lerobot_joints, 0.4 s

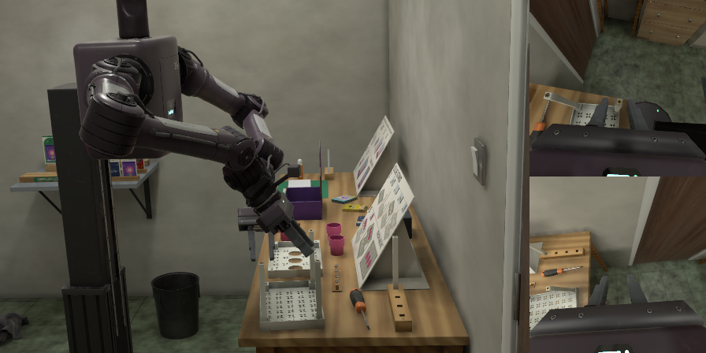R joints 74 74 -100 128 -39 -44 -59, 467 -239 286, 61 3 -80, 5 -100 0, 34. L joints 48 44 -90 114 -34 -21 -127, 337 -30 190, 10 -61 -79, -99 -16 0, 34. Torso joints 932. Base. Camera 610 -1667 787, -15 96 -23, 99 14 -5
{"right_j1.pos": 74.4, "right_j2.pos": 74.0, "right_j3.pos": -100.3, "right_j4.pos": 128.4, "right_j5.pos": -38.8, "right_j6.pos": -43.7, "right_j7.pos": -59.4, "right_grip.pos": 31, "left_j1.pos": 48.1, "left_j2.pos": 43.6, "left_j3.pos": -90.2, "left_j4.pos": 114.2, "left_j5.pos": -33.9, "left_j6.pos": -21.5, "left_j7.pos": -127.1, "left_grip.pos": 31, "t1.pos": 931.5, "forward.pos": 0.0, "left.pos": 0.0, "turn_left.pos": 0.0}

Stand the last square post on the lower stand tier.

{"right_j1.pos": 74.4, "right_j2.pos": 73.9, "right_j3.pos": -100.3, "right_j4.pos": 128.3, "right_j5.pos": -38.9, "right_j6.pos": -43.7, "right_j7.pos": -59.4, "right_grip.pos": 31, "left_j1.pos": 51.5, "left_j2.pos": 45.6, "left_j3.pos": -84.7, "left_j4.pos": 114.0, "left_j5.pos": -41.3, "left_j6.pos": -26.2, "left_j7.pos": -109.7, "left_grip.pos": 31, "t1.pos": 931.4, "forward.pos": 0.0, "left.pos": 0.0, "turn_left.pos": 0.0}
